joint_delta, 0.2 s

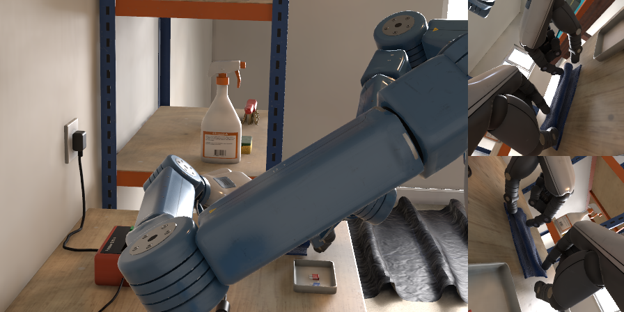R joints 91 -2 -126 117 39 -116 122, 570 28 28, 37 -44 -82, 92 2 40, 12, tips 20 44 175, 21 93 178, 9 61 105, -14 58 92, -31 57 82. L joints 35 52 -49 104 111 -44 -86, 676 133 31, 37 -43 -82, 16 90 -40, 17, tips 20 -39 175, 22 -92 178, 9 -62 103, -14 -58 92, -30 -56 84. Torso joints 422. Camera -475 1171 589, 73 -64 -24, -66 -75 3

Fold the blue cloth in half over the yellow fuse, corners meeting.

R498499499500500499501512t502489503i500500500m500500500r500499501l500500501 L499500500499501499498491t502491500i501509498m500500499r500501499l500500497
